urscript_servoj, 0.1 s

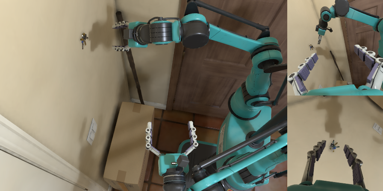R joints -15 13 59 -34 54 6, 652 -132 1749, 68 -28 -68, -14 86 -50, 64. L joints 38 -5 84 86 114 85, 403 172 1780, 23 -97 -7, -97 -23 -5, 116. Torso joints 465. Camera 411 464 2655, 10 -39 -92, -98 -20 -2
servoj([-0.2586, 0.2241, 1.0336, -0.5859, 0.9428, 0.1070]) # right
rq_move(114) # right
servoj([0.6597, -0.0926, 1.4619, 1.4948, 1.9945, 1.4917]) # left
rq_move(0) # left
set_torso([0.465])

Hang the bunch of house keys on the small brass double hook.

halt
